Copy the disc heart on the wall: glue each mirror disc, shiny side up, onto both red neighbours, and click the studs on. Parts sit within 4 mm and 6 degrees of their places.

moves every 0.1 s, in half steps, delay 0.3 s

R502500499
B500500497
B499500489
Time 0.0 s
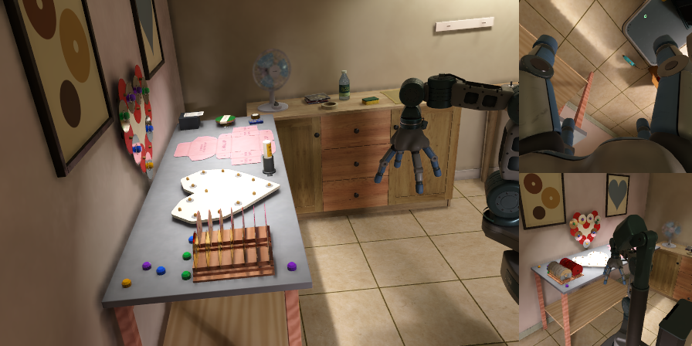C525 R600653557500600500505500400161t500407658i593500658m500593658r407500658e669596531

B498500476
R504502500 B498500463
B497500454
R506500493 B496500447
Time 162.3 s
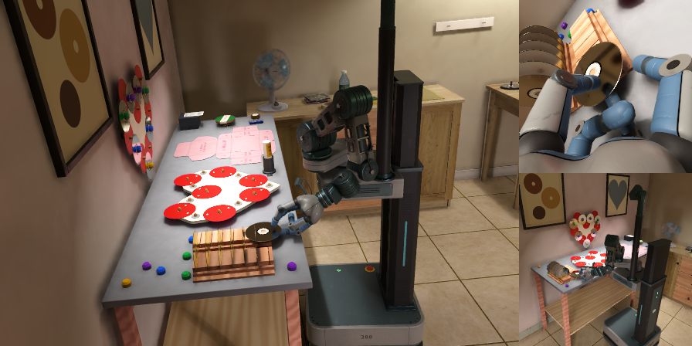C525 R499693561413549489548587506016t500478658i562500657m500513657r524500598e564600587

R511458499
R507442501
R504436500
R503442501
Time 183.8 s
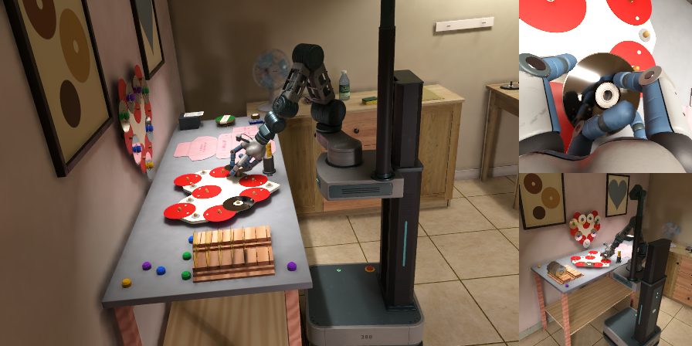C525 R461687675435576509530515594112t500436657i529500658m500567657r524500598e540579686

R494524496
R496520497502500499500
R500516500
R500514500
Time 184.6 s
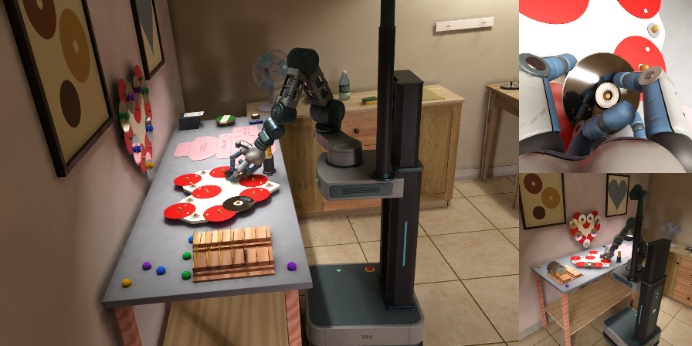C525 R460693674436576511531513594112t500436657i529500658m500567657r524500598e534582681

Rt500488499m500507499
Rt500488499m500507499
Rt500492499m500505500
Rt500498501m500501501
Rt500502501m500501501
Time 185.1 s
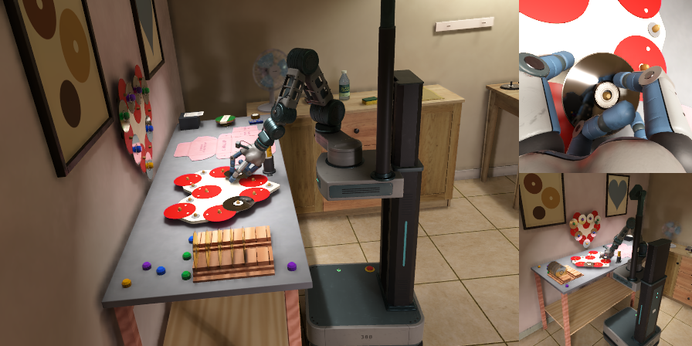C525 R460693675436576511531513594123t500429657i529500658m500570657r524500598e534582681

hold
hold
hold
R502484508
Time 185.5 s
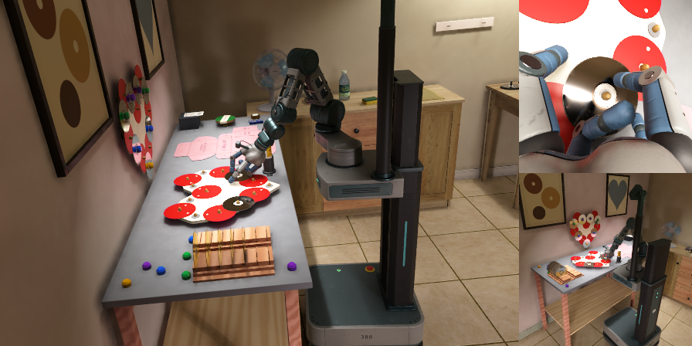C525 R460693674436576510531513594133t500422657i529500658m500574657r524500598e534582681

R503464516500498500500
R504446509505492502500
R503440488514484502500
R499452447525470501500
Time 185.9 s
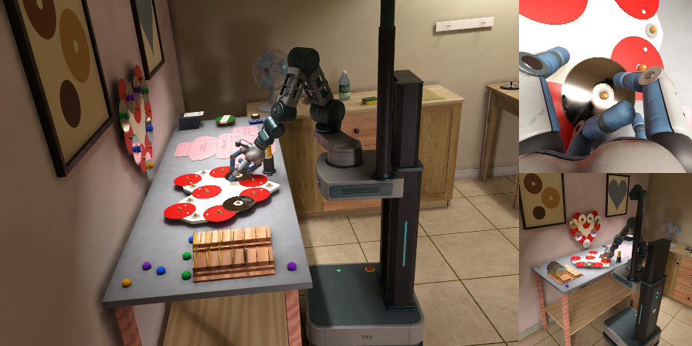C525 R460691676436576511530512594132t500425657i529500658m500575658r524500598e535582682

R498470412532458502500
R497478395535454503500
R497480391537454504500
R498480393537452504500
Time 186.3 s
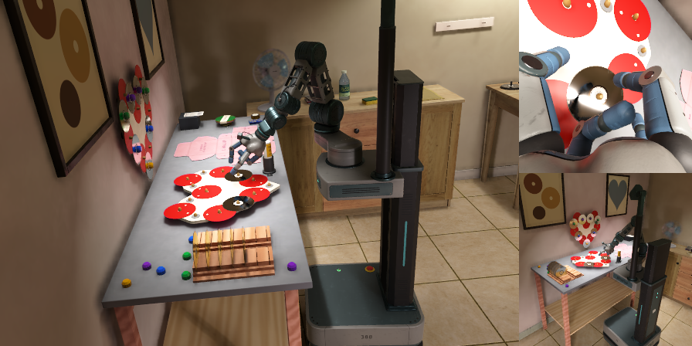C525 R460680669433574509514500599132t500425657i529500658m500575658r524500598e542578687

R498480393537452503500
R499480394535452503500
R500482394536452505500
R502484393536452505500
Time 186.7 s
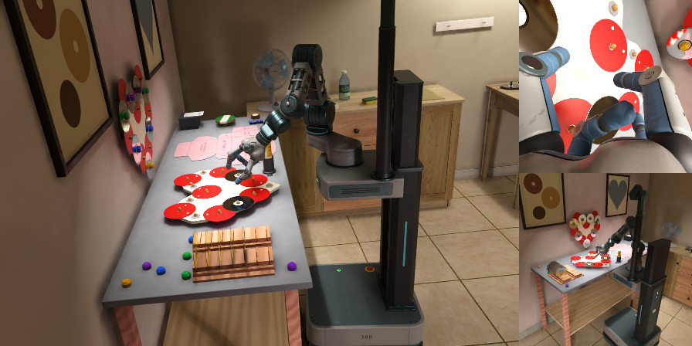C525 R459676646429570504479473594132t500425657i529500658m500575658r524500598e538578677

R505486394536452505500
R509488394535452503500
R512490395537454504500
R515492396539456508500
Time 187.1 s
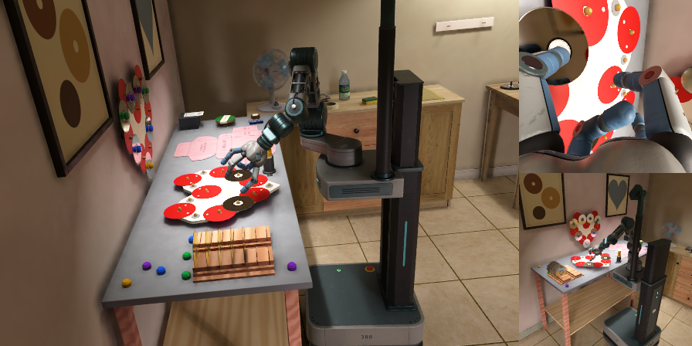C525 R460672623427568497450450571132t500425657i529500658m500575658r524500598e534579667

R516494395539456512500e497520428
R521498395540456514500e502528421
R524500396541458516500
R526502397541458516500
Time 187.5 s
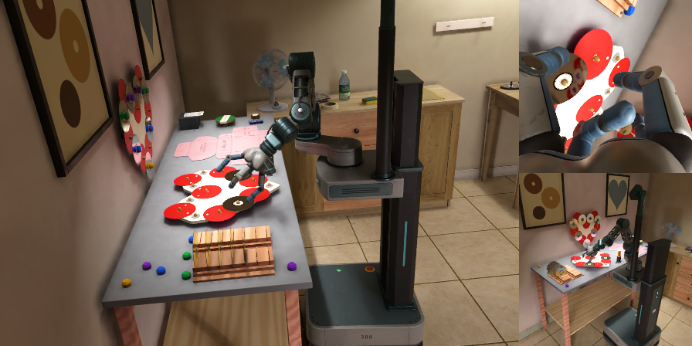C525 R462670600426567492435432534132t500425657i529500658m500575658r524500598e531581654

R528504396539458517500
R531506397538458515500
R532506396540458514500
R532508396541458516500
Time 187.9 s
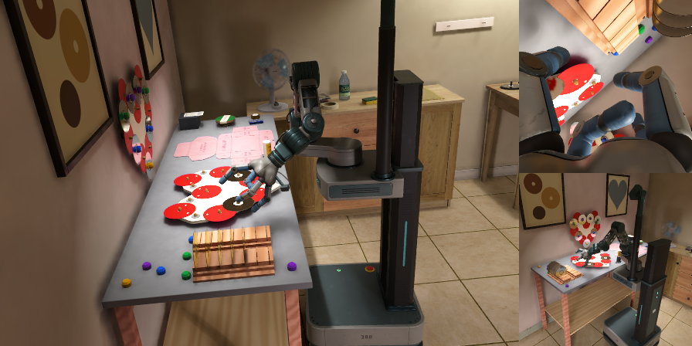C525 R467670578422562487439421490132t500425657i529500658m500575658r524500598e532587637

R533508398541458516500
R533508398541458516500
R530508399541458516500
R517520406539458517500
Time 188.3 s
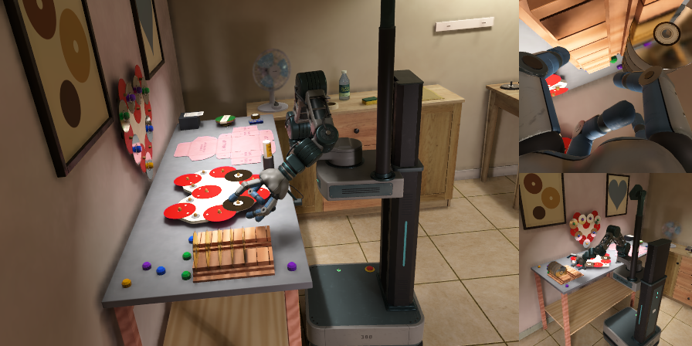C525 R474671555421558481457425450132t500425657i529500658m500575658r524500598e535592620

R501532418537460518500
R483542442534466515500
R473544462526474512500
R471534481515484508500
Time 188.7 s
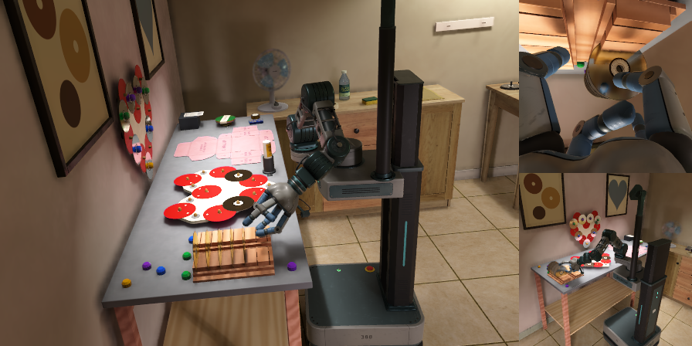C525 R479673536421556475481439423132t500425657i529500658m500575658r524500598e538598604

R474524492
R479518497
R479516501
R486510502
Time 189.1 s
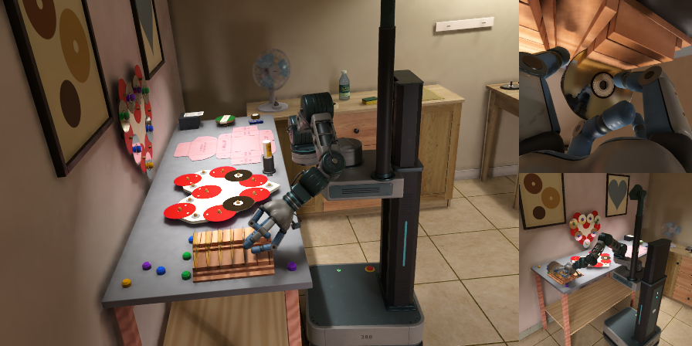C525 R474682526421554471502455411132t500425657i529500658m500575658r524500598e536605595

hold
hold
Rt500510501m500494501
Rm500493501
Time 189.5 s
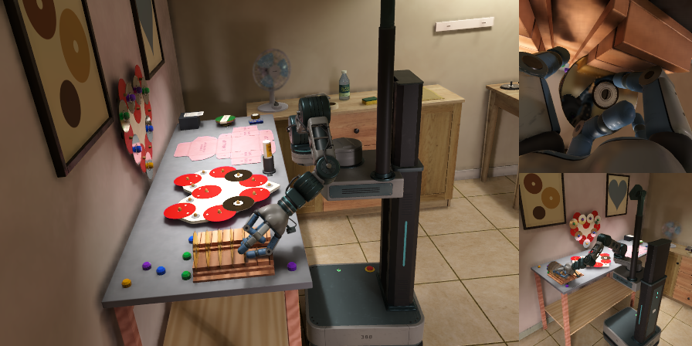C525 R470685526421554471502455411132t500425657i529500658m500575658r524500598e534607594

Rt500508500m500493501
Rt500504500
Rm500496500
Rt500504499
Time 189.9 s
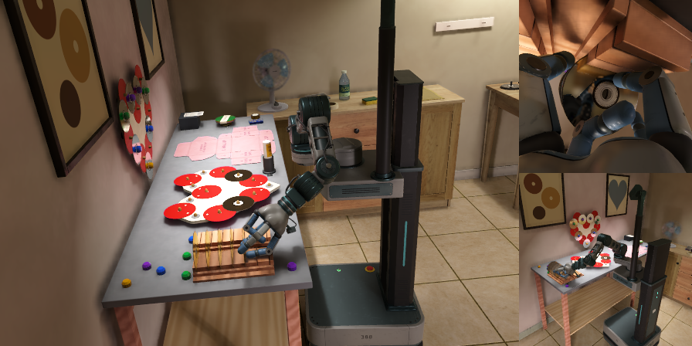C525 R470685526421554470502455411120t500432658i529500658m500571658r524500598e534607594

Rt500505499m500495500
Rt500506499m500495500
Rm500494500r499500500
Rt500505501m500493501r499500501
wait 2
R500482500
R501462502
R505450506497502499500
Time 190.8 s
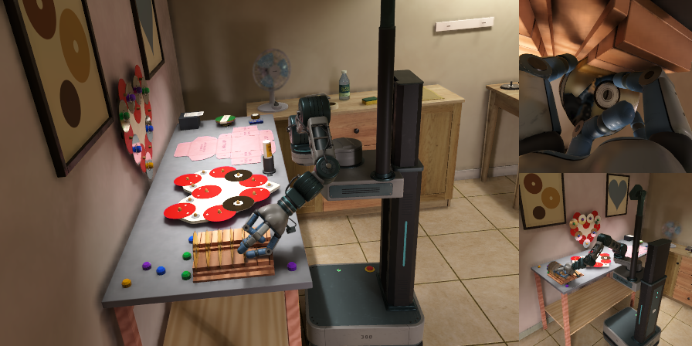C525 R470685526421554470502455411114t500436658i529500658m500569659r523500598e534607594

R510444513494504496500
R519440535481512489500e502462559
R520442566469522481500t500499500m500497500e499452582
R499462596463528478500
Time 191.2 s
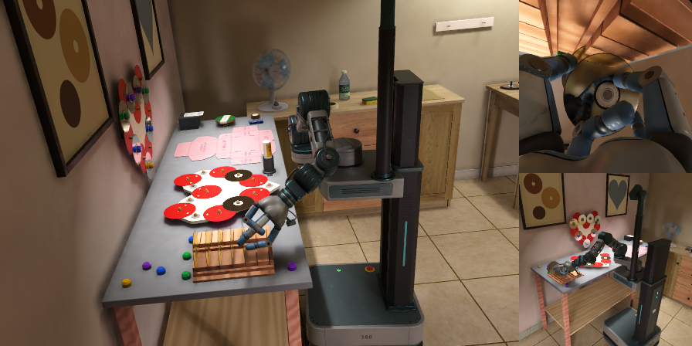C525 R471677527421554470502454411114t500437658i529500658m500569659r523500599e534603597

R474486614462532476500t500498499
R456498623462532476500t500500499m500497500
R454498626462532476500t500502499m500497500
R457498624462532476500t500504500m500496500
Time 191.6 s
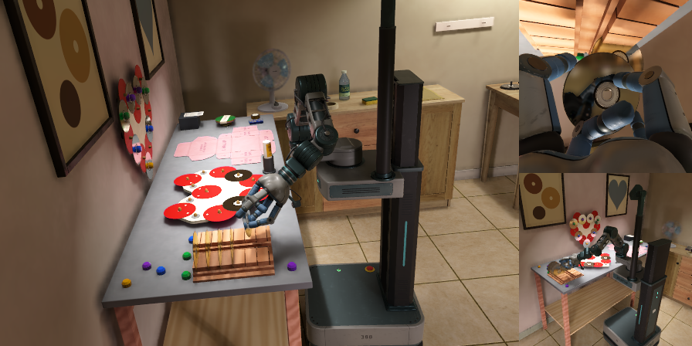C525 R473667542424557470481436425115t500435658i529500658m500569659r523500599e533593612

R457500624462532476500
R457500624462532476500
R455502623462532476500
R456504623462530476500
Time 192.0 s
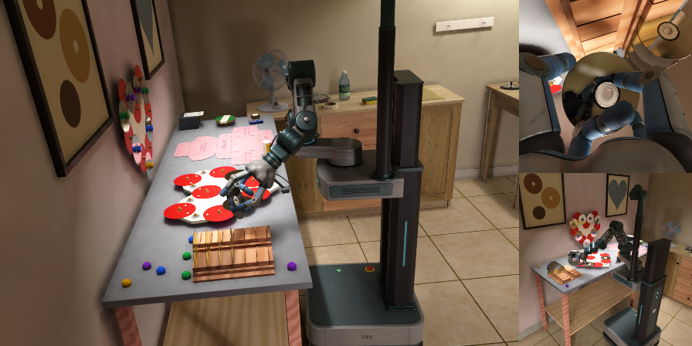C525 R464667568427562470454424454114t500435657i529500658m500568659r523500599e528585635

R456504623462530476500t500501501m500497500
R456506623464532475500t500502502
R456508623464534475500t500503502m500496500
R456508623466534476500t500505501r500500499
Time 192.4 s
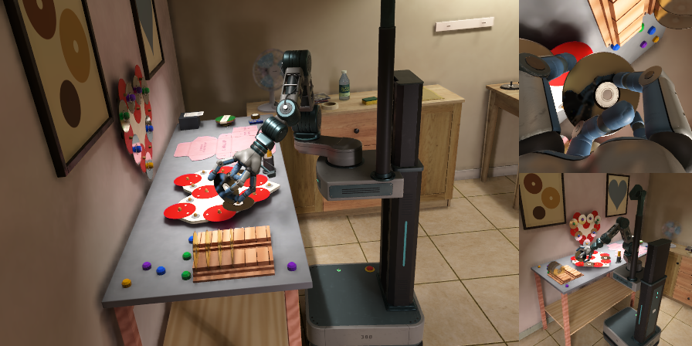C525 R454668595431565468435425489114t500435657i529500658m500568659r523500599e527580658

R458510622468536475500t500506500m500495500
R458512622468536475500t500505499m500494500
R456514621468536475500
R456516623468536475500
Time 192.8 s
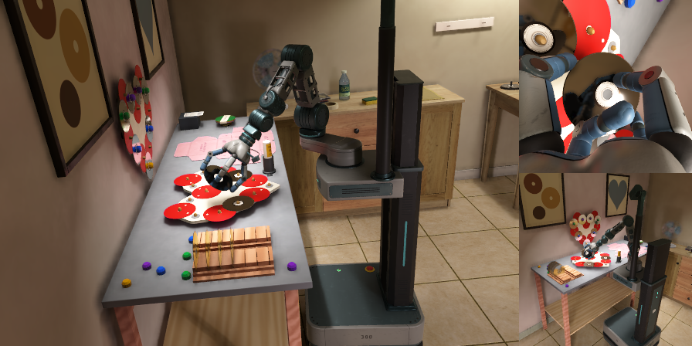C525 R446670618434568468425438521114t500435659i529500658m500568658r523500599e528577675

R456518623468536475500
R457518620468536475500e476520551
R457518620468536475500e471524556
R456518623468536475500
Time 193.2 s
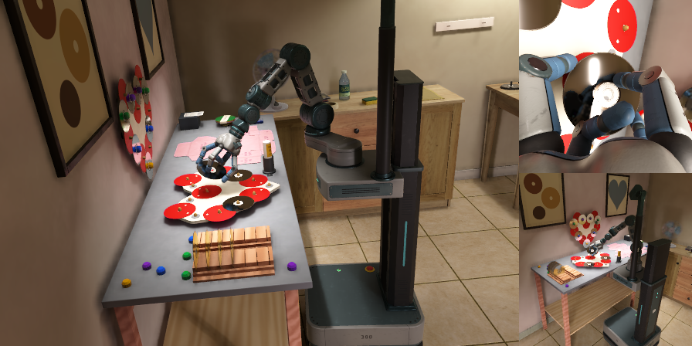C525 R436673647439573468427464558113t500436658i529500658m500568658r523500598e527578687

R457520620469536477500
R462534607472536478500
R471542589474532479500
R481542558480524485500
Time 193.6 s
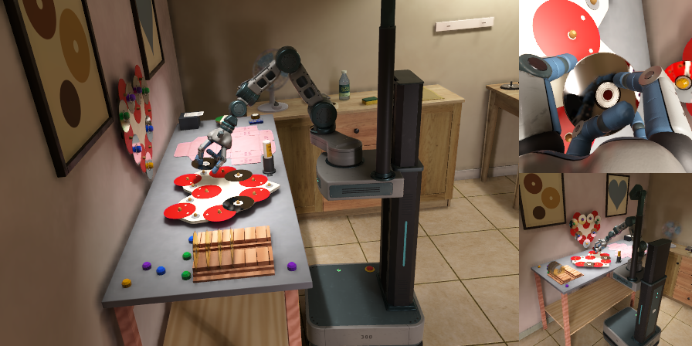C525 R427677673444576467442493581113t500436658i529500658m500568658r523500598e520583698

R489534532489516490500
R495520513496508495500
hold
hold
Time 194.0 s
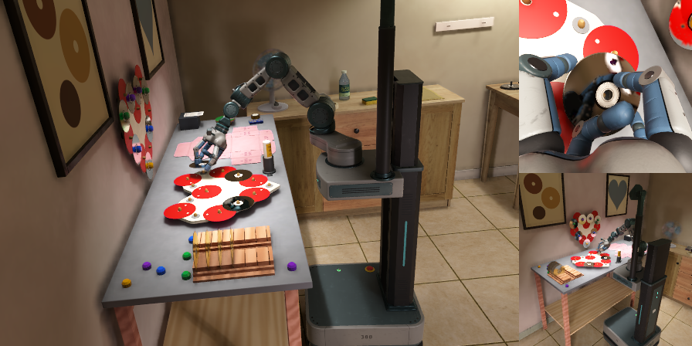C525 R422686690448577465461515591113t500436658i529500658m500568658r523500598e511590708

hold
R500512496497500499500
R499524494496500495500
R498526496
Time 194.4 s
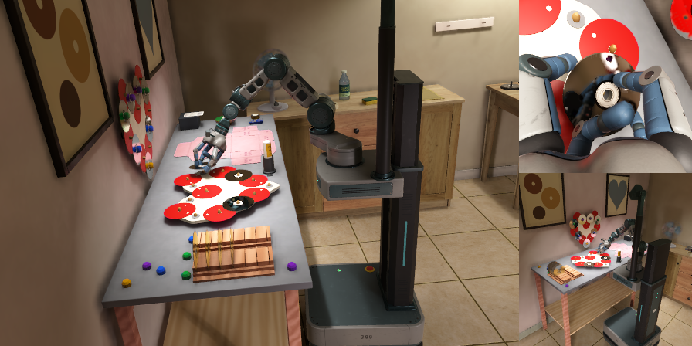C525 R421687691448578465463516591113t500436658i529500658m500568658r523500598e509591709

R499520498497500499500
R500516500
R500514500
hold
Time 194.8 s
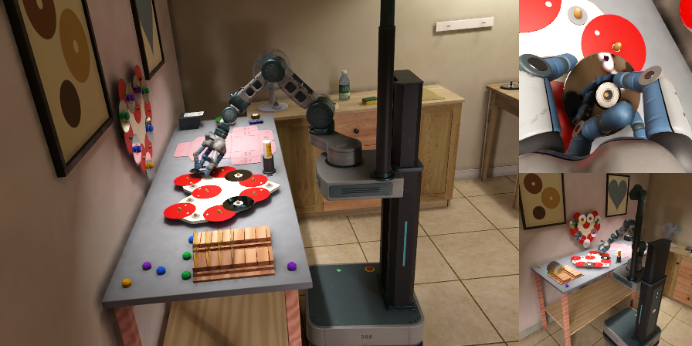C525 R421692690449578463463519591113t500436658i529500658m500568658r523500598e507593709

hold
R500500500
hold
Rt500491500m500505500
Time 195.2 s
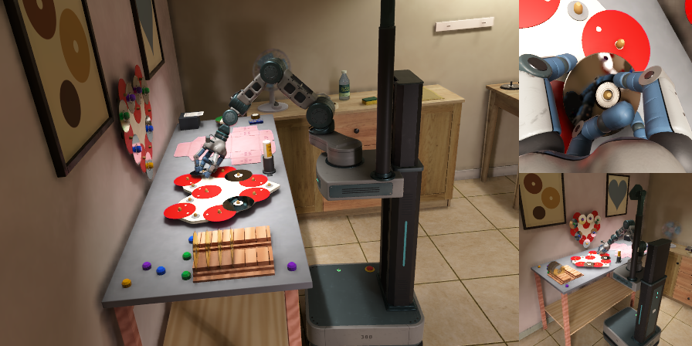C525 R421694690449578463463520591113t500436658i529500658m500568658r523500598e505595710

Rt500488499m500507499r501500501
Rt500488499m500507499
Rm500505499
Rt500499500m500502500
Rt500502501
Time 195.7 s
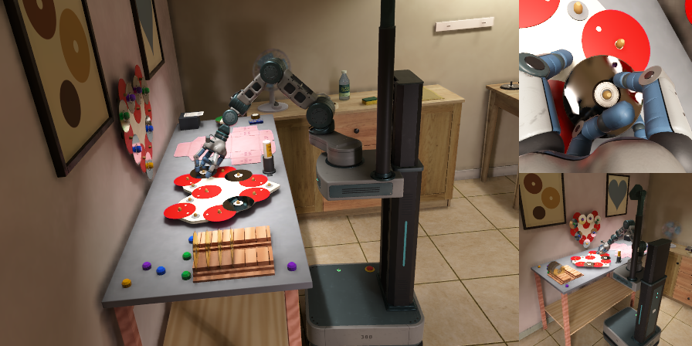C525 R421694690449578463463520591127t500427657i529500658m500572658r523500598e505595710

Rm500499500r500500499
Rm500499500
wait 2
R499480507
R497460512502498499500
R501440502506494504500
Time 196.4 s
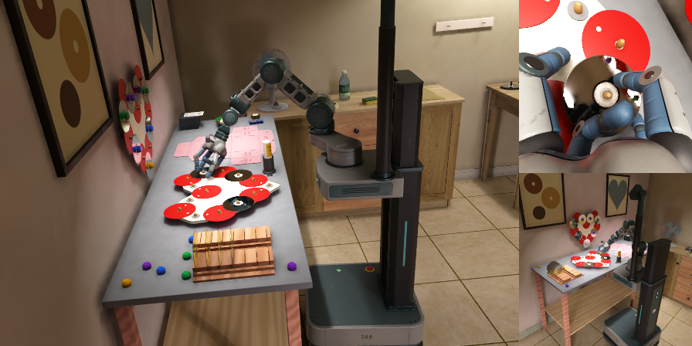C525 R421694690449578463463520591131t500425658i529500658m500575657r524500598e505595710

R508430479511486510500
R522442434519476517500
R533462398528468522500e552466446
R537472378532462525500e549468441
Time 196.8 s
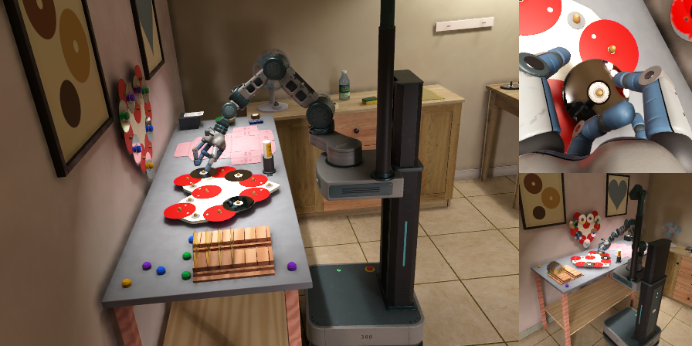C525 R421686691449578463462518591131t500425658i529500658m500575657r524500598e509591710

R541472376532462525500
R539474377532462525500
R538474376532462525500
R541474376530462526500
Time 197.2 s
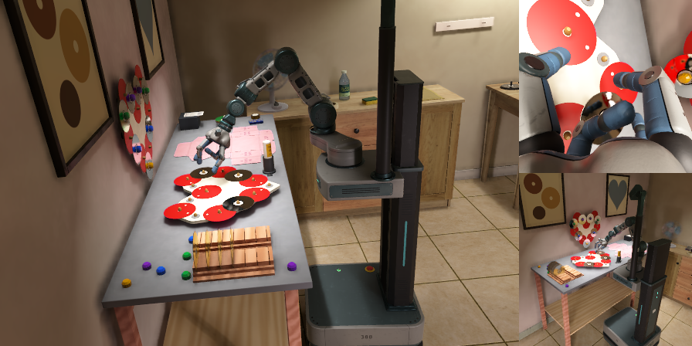C525 R428676669444576466439490579131t500425658i529500658m500575657r524500598e519584699

R539478377531462527500
R539482377533462527500
R540484375532462525500
R540488375532464525500
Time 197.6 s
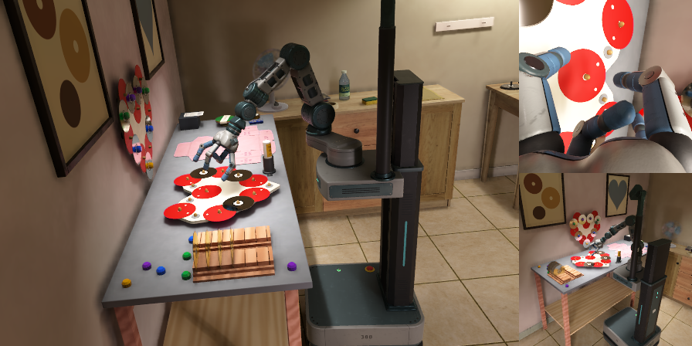C525 R436670643439572467425461553131t500425658i529500658m500575657r524500598e527578688

R538492376534464526500
R540496375536466525500
R540498375538468524500e490516414
R540502375539468526500
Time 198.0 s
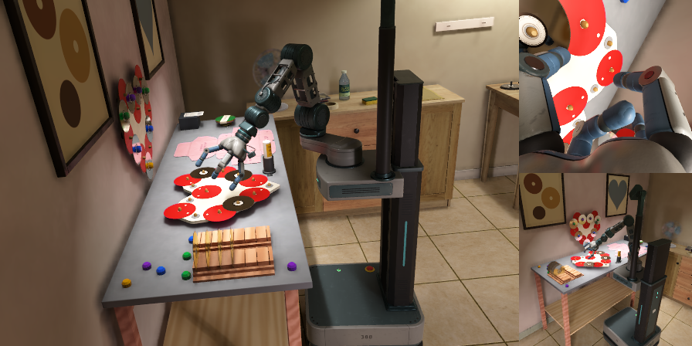C525 R445667616435568466424438519131t500425658i529500658m500575657r524500598e528577678

R540504375539468526500
R539508373538468524500
R540512375538470524500
R539514377539470526500
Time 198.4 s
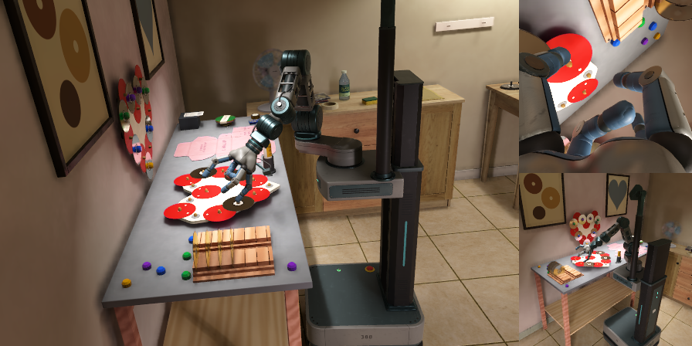C525 R452667593432566469435426486131t500425658i529500658m500575657r524500598e526580660

R541514376539468526500
R541514376538468524500
R539516377536468525500
R532522381539468526500
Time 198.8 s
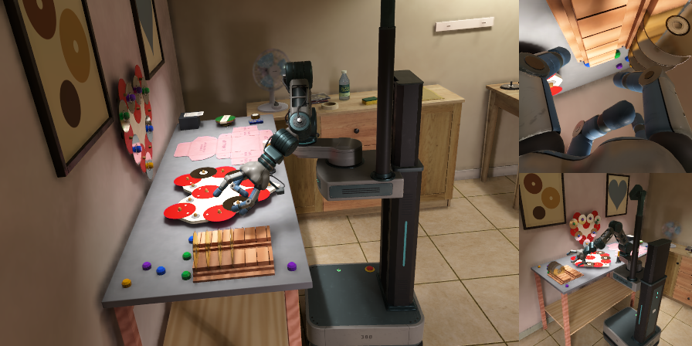C525 R461669562427561471459426447131t500425658i529500658m500575657r524500598e526586635

R520530389539470526500
R498542417533476522500
R479550446526480517500
R470542474515488508500e486540467
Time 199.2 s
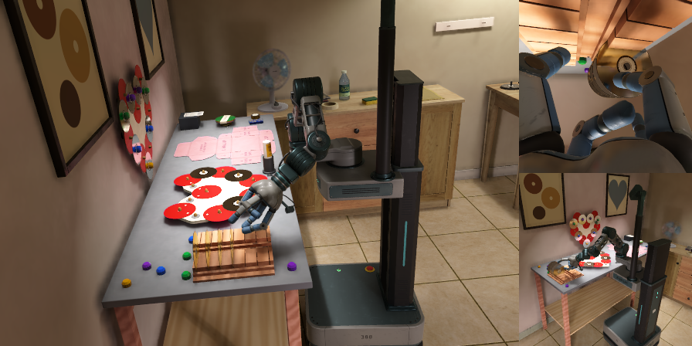C525 R468672540424557470484438423131t500425658i529500658m500575657r524500598e531595611

R472530489506494504500e484528490
R475520499
R479516501
R485512501
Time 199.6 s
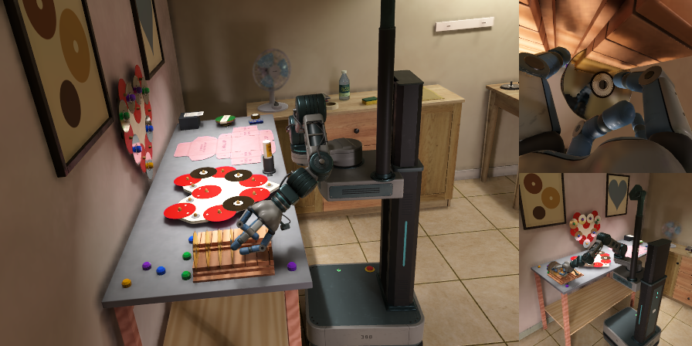C525 R465682526421554471502455411131t500425658i529500658m500575657r524500598e531606596

R494502501
hold
hold
Rt500508500m500493501
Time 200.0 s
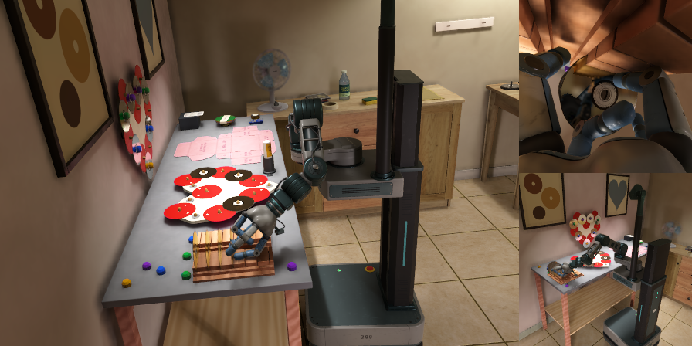C525 R461685525421554470503455411131t500425658i528500658m500575657r524500598e528609595

hold
Rt500507500m500493501
Rt500505500m500495500
hold
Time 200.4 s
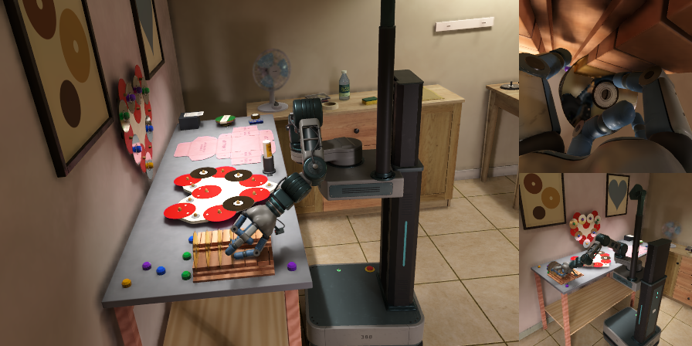C525 R461685526421554470503455411123t500430658i528500658m500572658r524500598e528608595

Rt500505499m500496500
Rt500505499m500494500
Rt500506499m500493500
Rt500506500r499500500
Rt500507500
Rt500507501
hold
R502496499
R502480499
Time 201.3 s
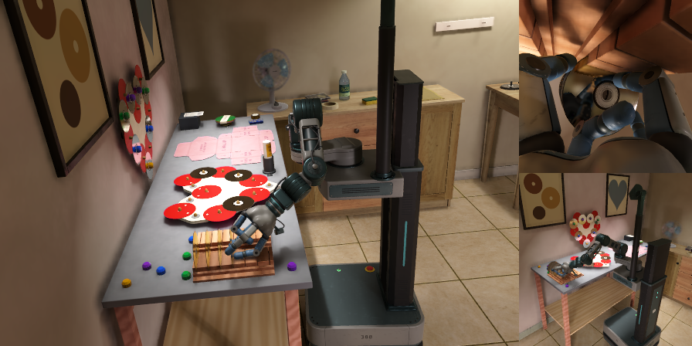C525 R461685526421554470503455411113t500436657i528500658m500568658r524500598e528609595

R502462499
R506450504496504497500
R512444507491510495500
R529436515481522489500
R542430527474534482500t500498499
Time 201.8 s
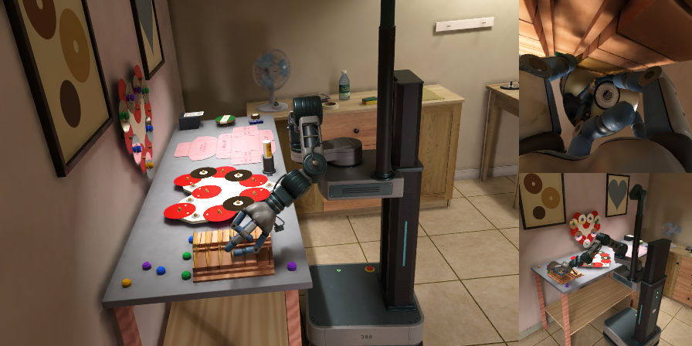C525 R461681526421554470503455411113t500437658i528500658m500569658r523500598e528606596

R538436542467542478500t500497499
R521448554464546480500t500497499m500493500
R494470571463550482500t500501500
R473488584464552486500t500505501
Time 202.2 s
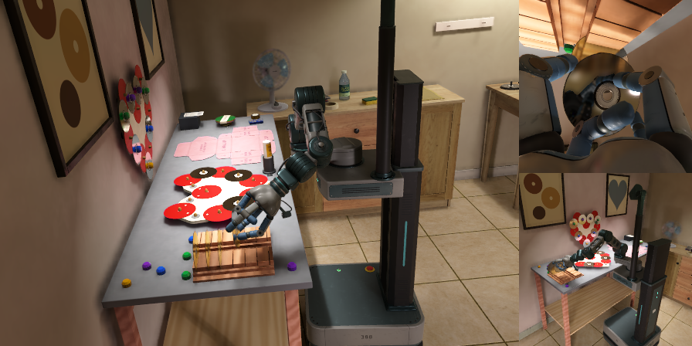C525 R467668529421556475486444418114t500436658i528500658m500569658r523500598e532599601

R460500592465552488500t500508501
R454504595465552488500
R452504596465552488500
R452504596467552487500t500502500
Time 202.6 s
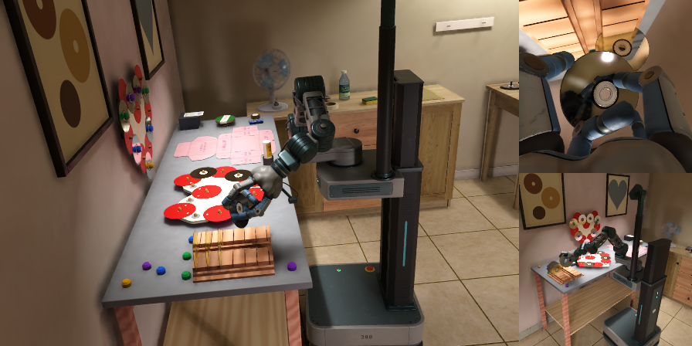C525 R467661543422561486454429446114t500432657i528500658m500565658r523500598e531593609

R452504596468550489500t500503500
R452506596466550489500
R452508596465550488500t500505500e475494563
R454510595465552488500t500506500e476498560
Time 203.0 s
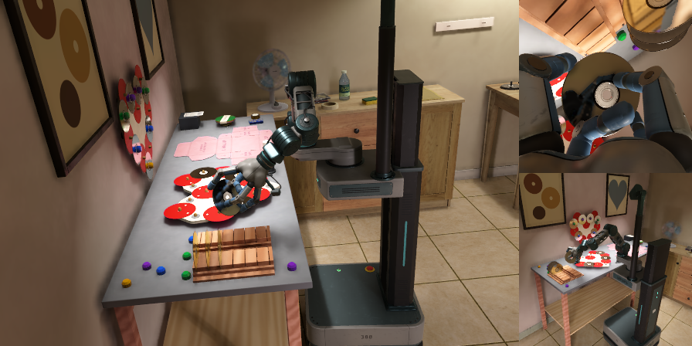C525 R458662564425566499434426487113t500435658i528500658m500567658r523500598e526591620

R452512596467552491500t500507500
R453512593470552497500
R453516593472554502500
R453518593476556505500
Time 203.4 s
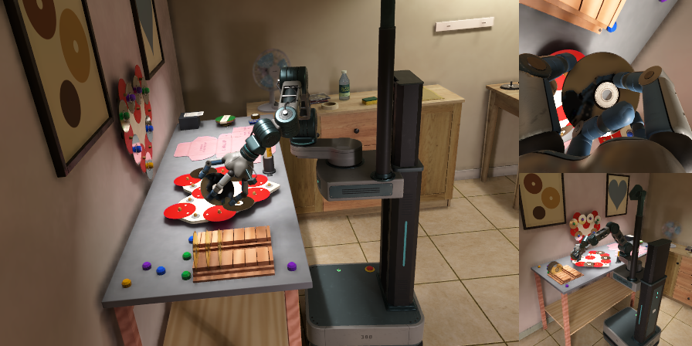C525 R448664585432573508432434532113t500435657i528500658m500567658r523500598e521589632

R453520593477558507500
R455520592477558507500
R455522592477558507500
R455522592477556509500
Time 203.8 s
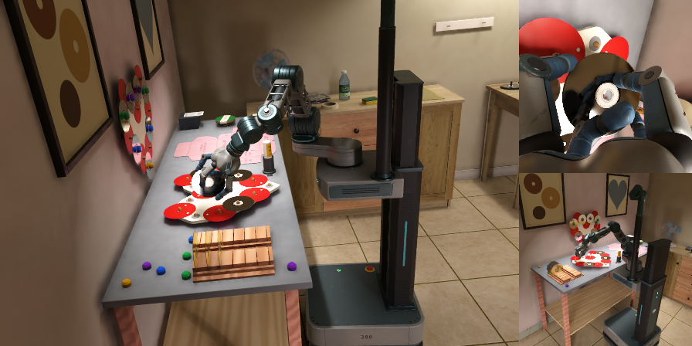C525 R438667605437576519453444568113t500436657i528500658m500568657r523500598e516589640

R453522593476556509500
R454524595476556509500
R453524593477558507500
R454526590477556507500e459528531
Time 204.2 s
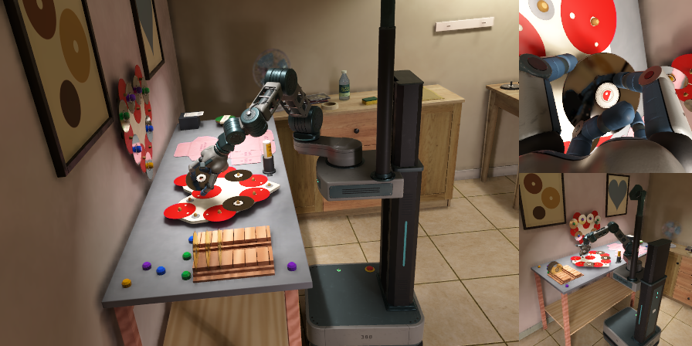C525 R428672625444577531491457590113t500436657i528500658m500568657r523500598e509592644

R459536581478554510500
R468544573483552510500
R478542548489540510500
R488534526493526508500
